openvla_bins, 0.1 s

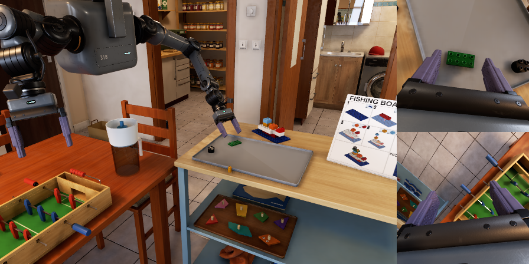R -366 35 678, 20 97 13, -92 23 -32, 94. L 165 2 1391, 41 86 -31, -84 22 -49, 76. Base. Camera 591, -2 -92 -38

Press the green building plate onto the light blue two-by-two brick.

128 128 128 128 128 128 255 131 134 128 128 128 128 207 128 128 128
